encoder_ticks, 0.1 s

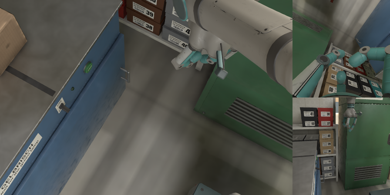R joints -54 19 15 92 0 53 -37, 406 409 882, 0 0 -100, 0 100 0, 18, tips 0 0 179, 25 14 132, -24 14 133. Camera -30 365 1695, 32 13 -94, 49 -87 4
1439,2268,2216,3097,2050,2656,1632,18,0,0,179,25,14,132,-24,14,133

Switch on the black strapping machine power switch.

1431,2247,2229,3125,2082,2602,1620,18,0,0,178,25,14,133,-25,14,133
